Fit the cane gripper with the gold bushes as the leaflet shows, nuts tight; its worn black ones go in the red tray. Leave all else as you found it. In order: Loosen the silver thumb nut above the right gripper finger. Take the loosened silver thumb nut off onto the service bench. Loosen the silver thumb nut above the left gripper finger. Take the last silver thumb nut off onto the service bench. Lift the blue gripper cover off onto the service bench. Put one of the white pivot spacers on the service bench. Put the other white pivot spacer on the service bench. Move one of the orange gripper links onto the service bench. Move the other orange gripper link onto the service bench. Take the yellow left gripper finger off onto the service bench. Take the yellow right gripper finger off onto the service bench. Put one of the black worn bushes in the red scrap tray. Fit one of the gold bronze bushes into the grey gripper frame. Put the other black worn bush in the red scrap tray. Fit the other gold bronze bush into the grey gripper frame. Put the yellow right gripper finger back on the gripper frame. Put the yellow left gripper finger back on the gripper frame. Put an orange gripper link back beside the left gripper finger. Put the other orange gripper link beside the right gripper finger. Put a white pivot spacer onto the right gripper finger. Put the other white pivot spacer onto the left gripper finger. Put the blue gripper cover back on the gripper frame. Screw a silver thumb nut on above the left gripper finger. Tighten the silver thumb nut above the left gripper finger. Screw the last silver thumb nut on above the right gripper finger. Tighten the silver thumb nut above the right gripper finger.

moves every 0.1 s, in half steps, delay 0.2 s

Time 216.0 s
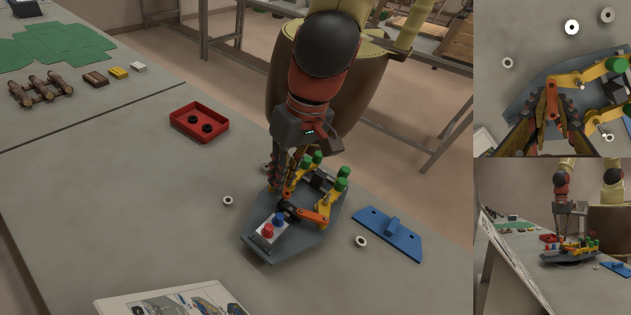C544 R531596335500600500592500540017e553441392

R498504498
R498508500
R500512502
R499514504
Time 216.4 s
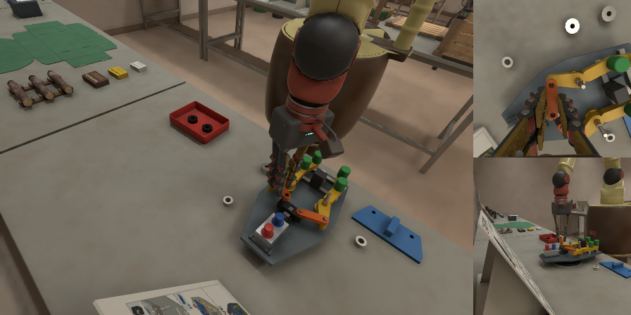C544 R531597335500600500592500540017e553442391

R499512504
R502516502500498500500
R500512500
R500502502
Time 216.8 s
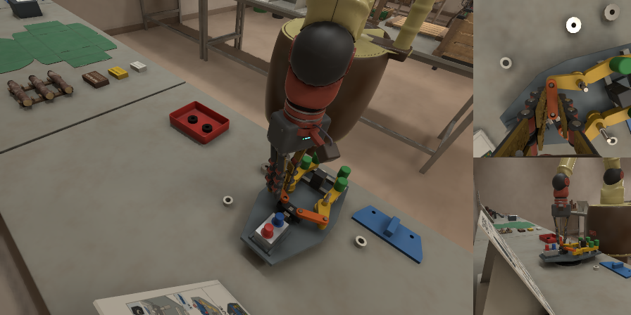C544 R531600335500600500592500540017e552443390

hold
hold
R499500504500500500515
R499500504500500500512
hold
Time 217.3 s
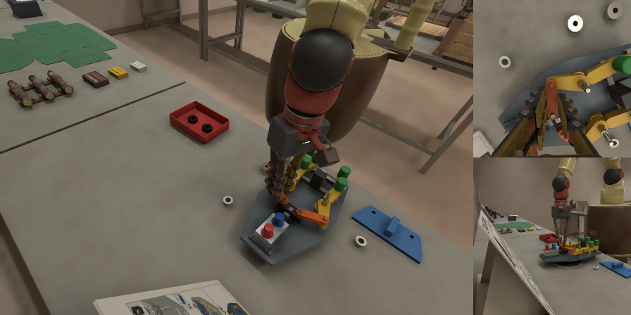C544 R531601335500600500591500541017e552445389

hold
hold
hold
hold
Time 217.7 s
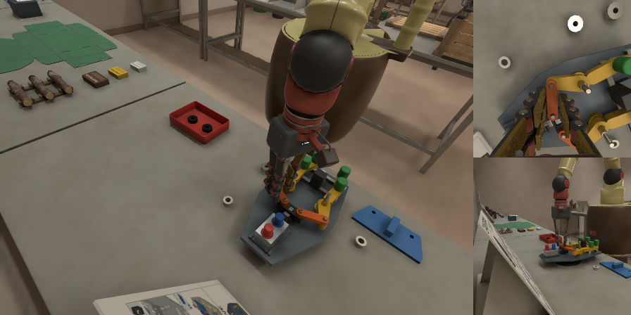C544 R531602335500600500591500541024e552445389

hold
hold
hold
R500480502
R497464504500498500507
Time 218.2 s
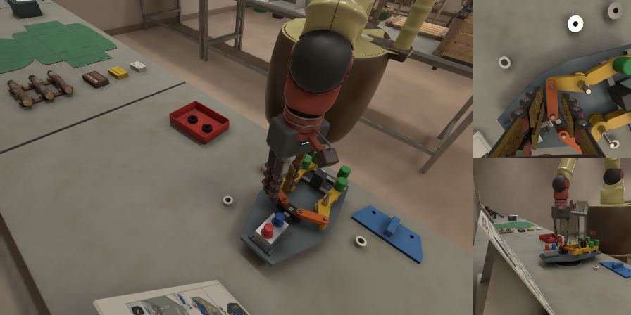C544 R531602335500600500591500541029e552445389

R485462506498490500500
R470472509500480500500
R456484509500470500500
R446492505500464500500
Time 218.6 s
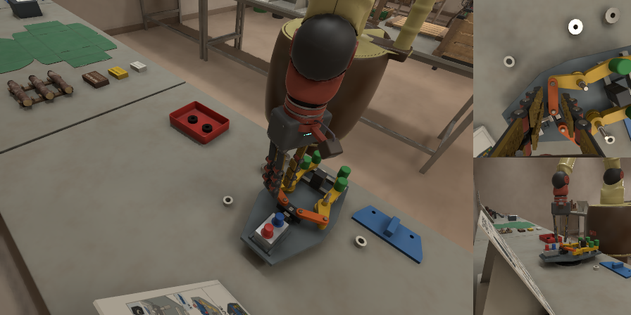C544 R531597335500600500591500542029e552441391

R446500509500462500500
R447506512500462500500
R447514512500462502500
R448522510500464502500
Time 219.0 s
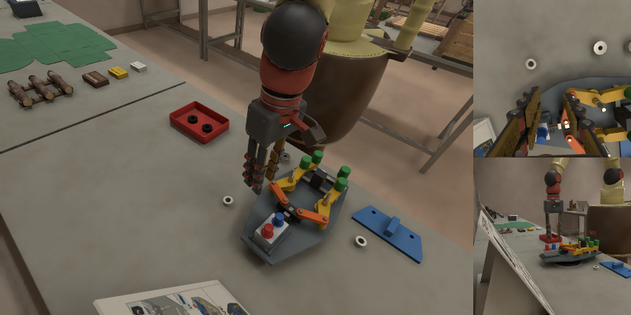C544 R520595336501600500576500565036e547442393

R452542510500466500500
R456558509500468502500
R470560507500478502500
R487548506500490502500
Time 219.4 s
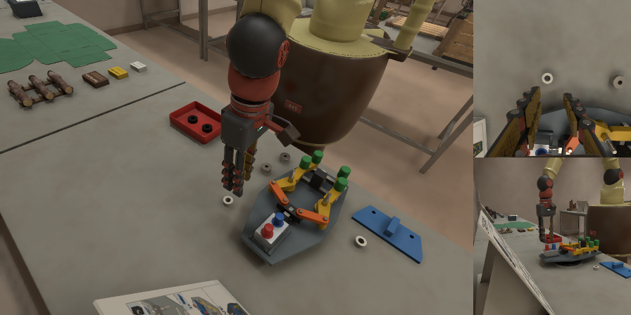C544 R508601338501600500556500583036e539447391

R497526504
hold
hold
R500496502498500500500
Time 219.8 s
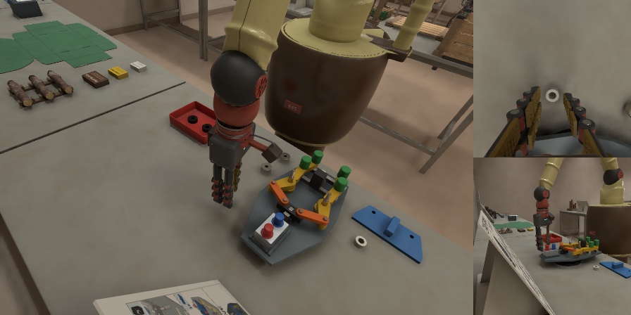C544 R504612339500600501546499589036e535455388

hold
hold
R501512504
R501526504
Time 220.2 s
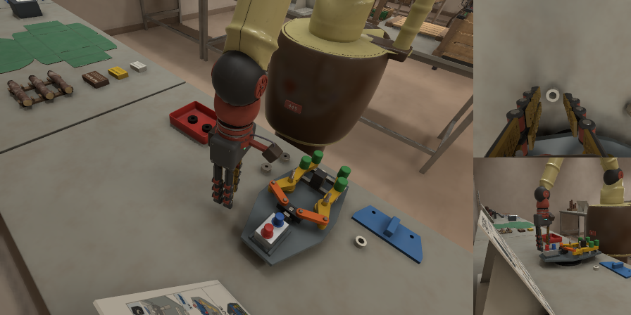C544 R504612338500600500546500589036e535455388

R501524504
R500510502
R499504504
R499504504
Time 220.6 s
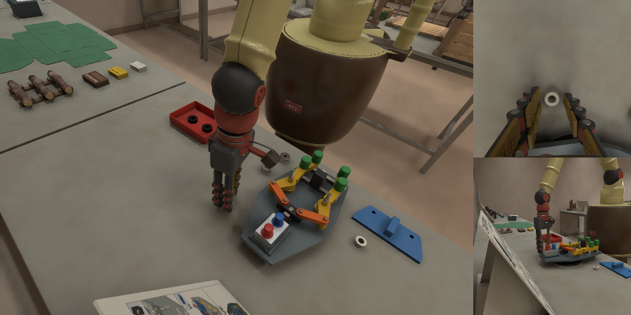C544 R504616339500600500546500589036e534458386

hold
R500500502
R502498502500500500475
hold
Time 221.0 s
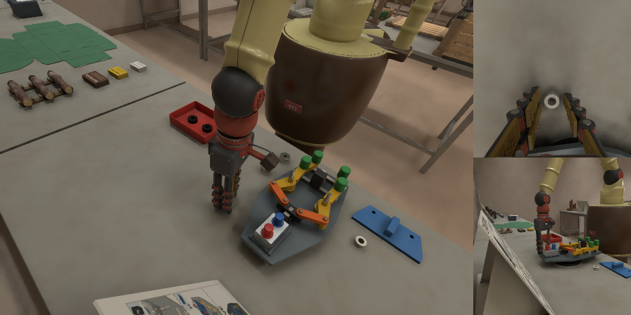C544 R504618339500600500546500589036e533459386

hold
hold
hold
hold
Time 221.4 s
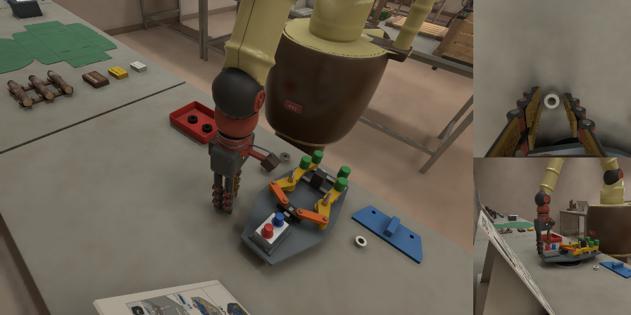C544 R505618339500600500546500589034e533460386

hold
hold
hold
hold
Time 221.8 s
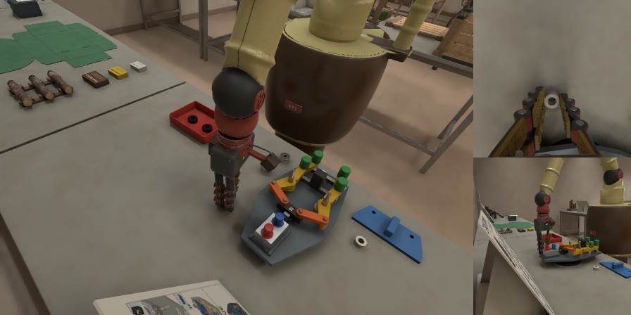C544 R505618339500600500546500589022e533460386

R500492502
R500482502
R508458503500496500500
R517436505500492500500
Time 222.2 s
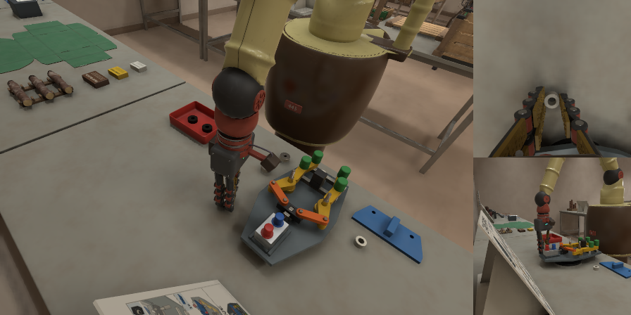C544 R505618339500600500546500589022e533459386

R535424508500486500500
R553422511500478500500
R565428513500472500500
R573436514502470498500
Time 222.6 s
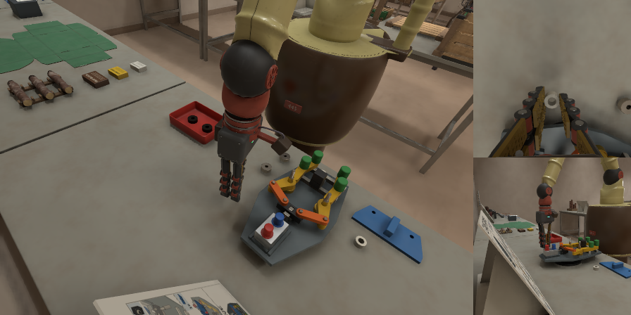C544 R509606339500600499541501591022e539450390

R577448515502468498500
R577456513500466498500
R575468514500468498500
R569480513502472498500
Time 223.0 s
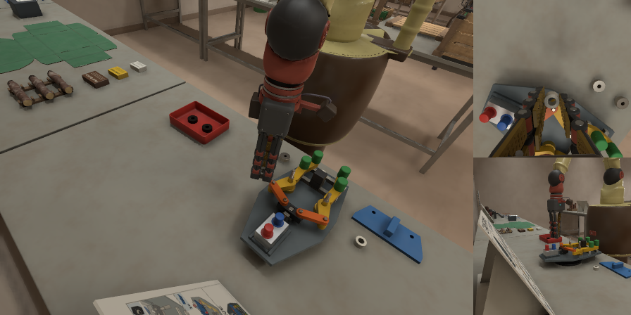C544 R524593342499600499520501598022e550438397

R551498510502478498500
R531510507500486498500
R513508504
R504500503
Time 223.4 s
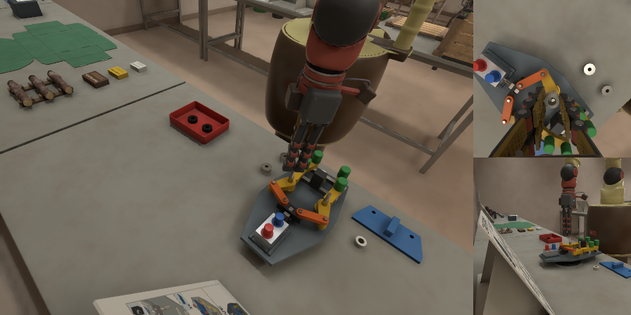C544 R538589345499600500499500600022e558433400

hold
hold
R499500504
R499504504
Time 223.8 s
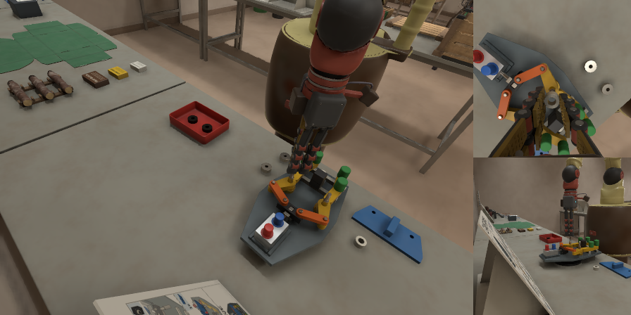C544 R540590345500600500496500600022e559434399

R500510502
R500514502
R500522502
R500528502
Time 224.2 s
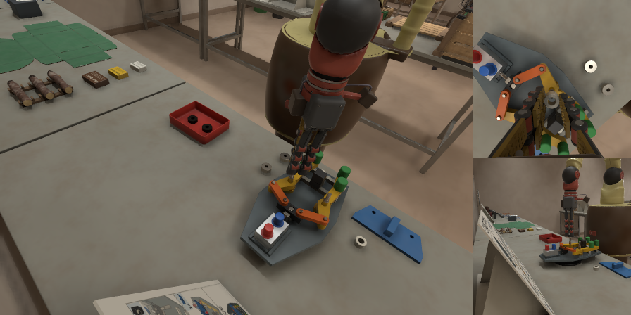C544 R540592345500600500496500600022e558434399

R499530504
R499528504
R499520504
R500510502
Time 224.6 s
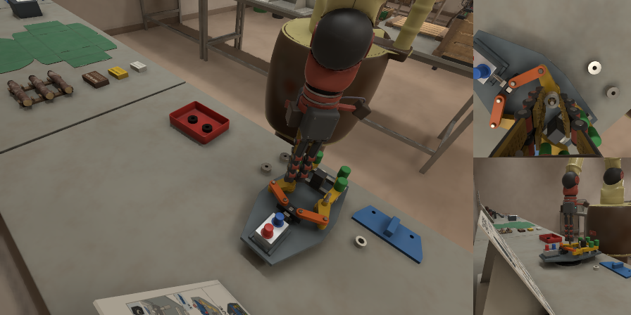C544 R540598345500600500496500600022e557438395

R500502502
hold
hold
R500500502500500500514
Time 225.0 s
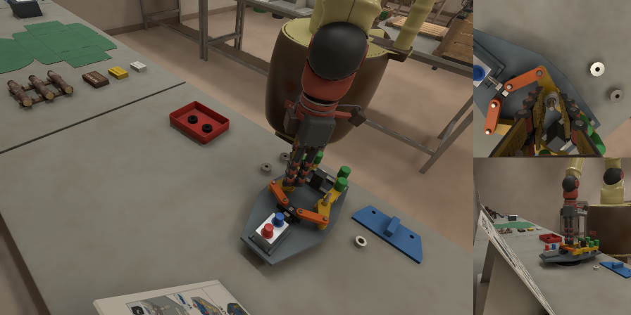C544 R540601345500600500496500600022e556441393

hold
hold
hold
hold
hold
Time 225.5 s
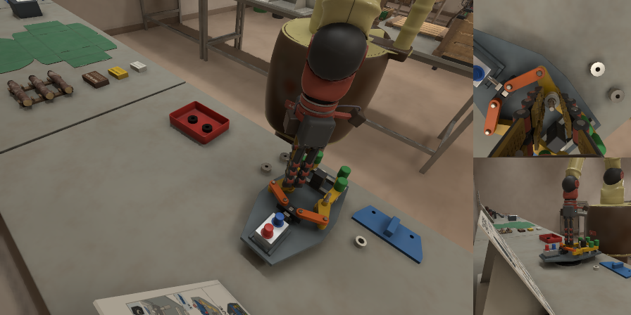C544 R540602345500600500496500600028e556441393

hold
hold
hold
R500486502
R500470502
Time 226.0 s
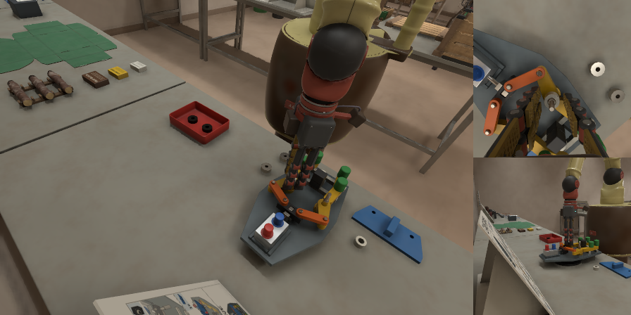C544 R540602345500600500496500600036e556441393

R499452504
R502442502
R509452495500496500500
R520470487500494500500
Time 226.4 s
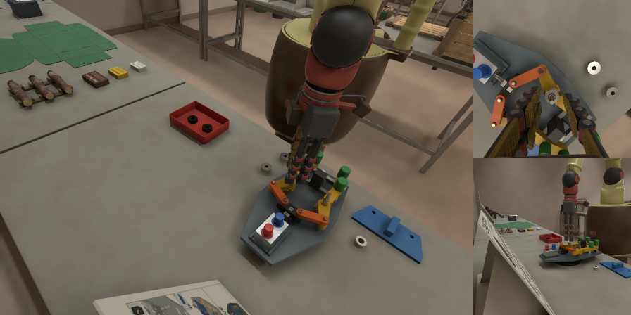C544 R540595345500600500496500600036e557437396

R541480470500490498500
R560480453500484498500
R574486443500480500500
R580496442500478500500
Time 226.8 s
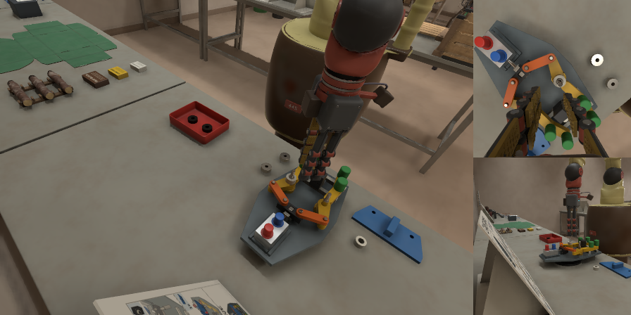C544 R546588340500600500490501600036e561433398

R580508442500478500500
R576520442500480498500
R572538447498482498500
R564554454498482498500
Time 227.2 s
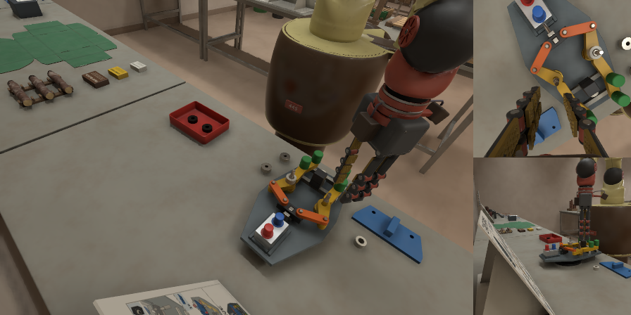C544 R564589327499600501475499597036e570436392

R550570466498486498500
R534580475498492500500
R518570489498496500500
R506550499
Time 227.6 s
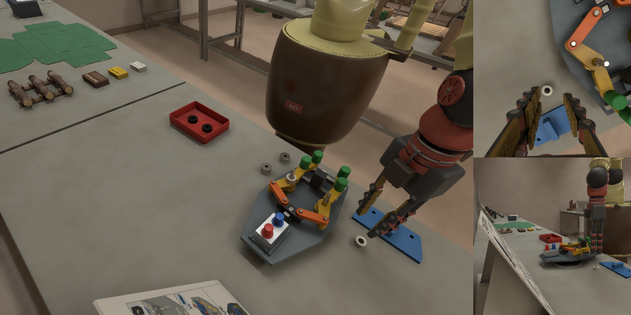C544 R576602317500600501464499593036e577447380

R500524502
hold
R498496502
hold
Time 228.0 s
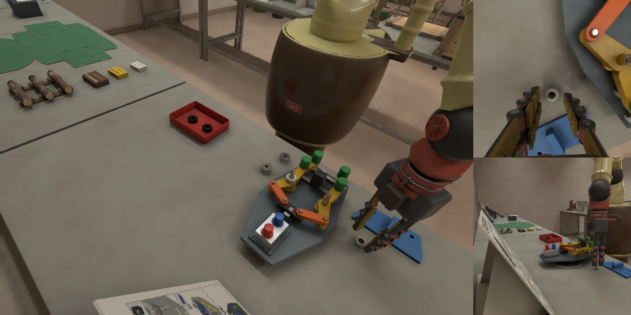C544 R578612316500600501462499593036e579456374

hold
hold
R500512502498498500500
R501524504
R501522504500500500500
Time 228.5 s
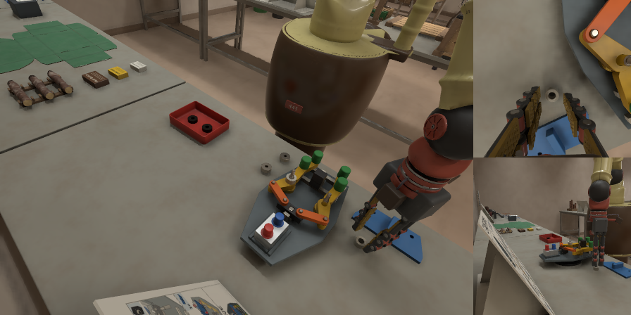C544 R578612316500600500463500593036e578456374

R500512502
R499506504
R499504504
hold
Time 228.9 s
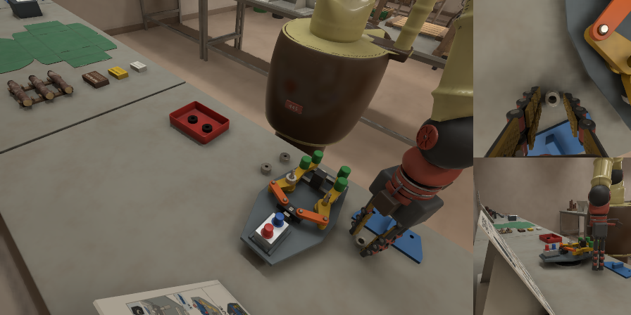C544 R578617316500600500462500593036e578459372

hold
R500498502500500500475
hold
hold
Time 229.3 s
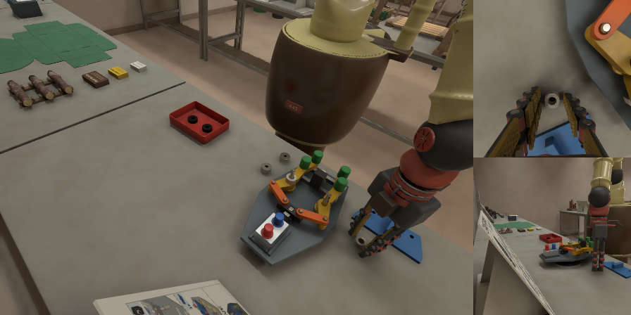C544 R578618316500600500462500593036e578460372

hold
hold
hold
hold
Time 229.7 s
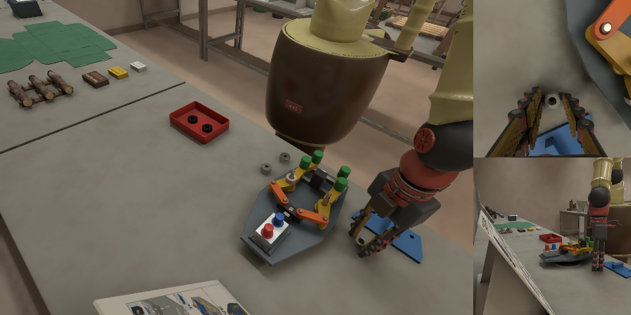C544 R578618316500600500462500593030e578460372

hold
hold
hold
hold
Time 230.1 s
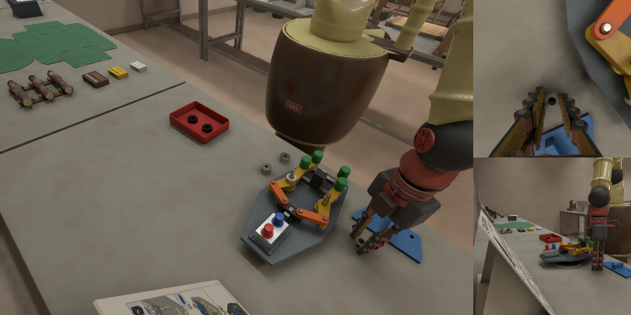C544 R578618316500600500462500593022e578460372

hold
R499490504
R499482504
R497458504
R493432507500498500500
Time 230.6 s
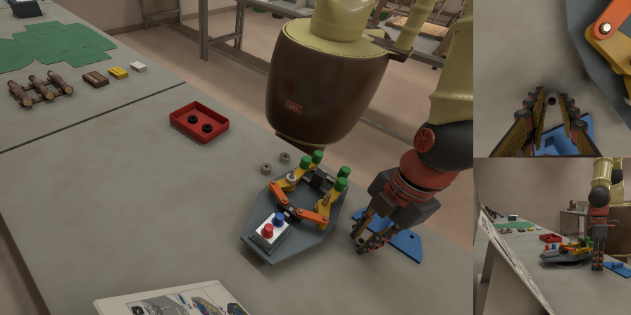C544 R578618316500600500462500593022e578460372

R484412512500494500500
R472408522500492500500
R457414529500488500500
R443428537502484500500
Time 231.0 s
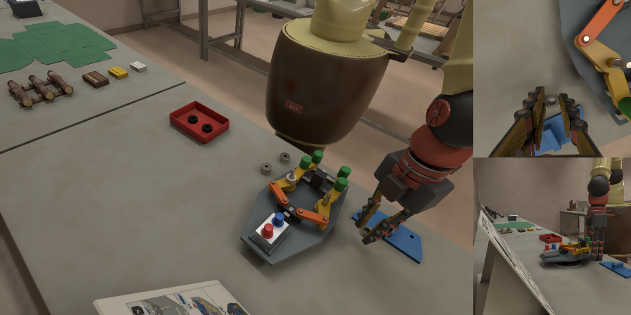C544 R576605317500600499460501592022e577450378

R434448544502480500500
R432468546502480500500
R445490538502484500500
R466506525502488502500
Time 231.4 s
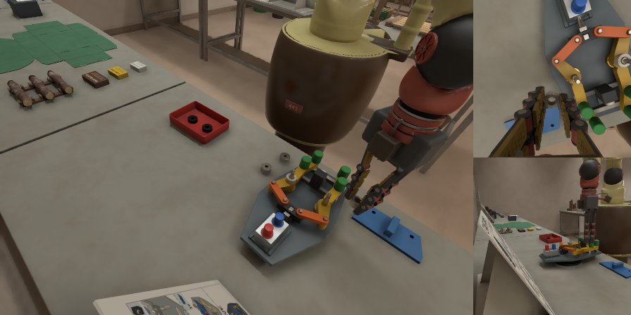C544 R565590324500600499450501587022e572438389

R484508512
hold
R499496504500500500500
hold
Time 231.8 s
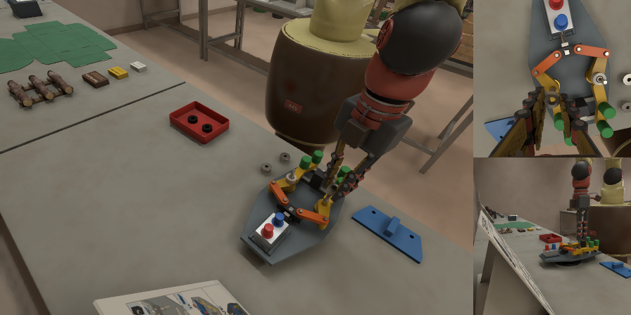C544 R557590330500600500442500582022e567437391

hold
R500500502
R498502502
R500508502
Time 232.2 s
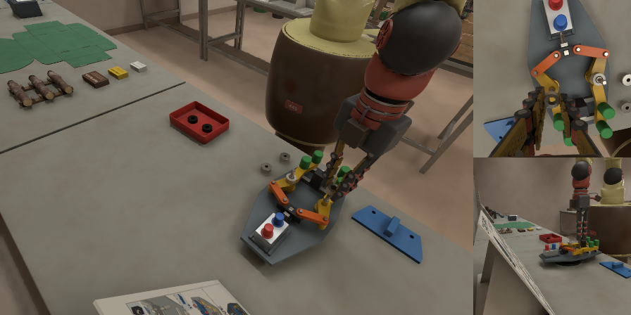C544 R556590330500600500442500582022e567437392

R500514502
R500522502
R500526502
R499530504
